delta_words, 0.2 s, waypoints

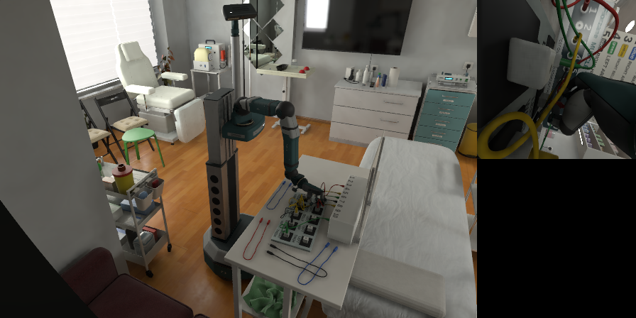R 389 1016 1269, 2 47 -88, 99 -14 -5, 0, tips 17 37 106, 19 58 108, 7 45 63. Base. Camera 1915, -1 49 87, 100 3 0

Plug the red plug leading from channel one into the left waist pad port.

R up 2 tipaway 0 open 1t502506497i501495498m500500500 B500500500
